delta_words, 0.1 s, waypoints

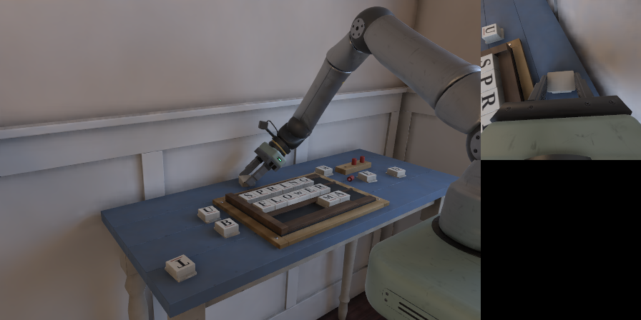R 25 390 1011, -71 67 -21, -29 0 96, 52. Base. Camera 1212, 0 31 95, 100 -1 0

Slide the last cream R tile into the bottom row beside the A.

R right 10 up 36 near 1 tipaway 0 close 9 B500500500
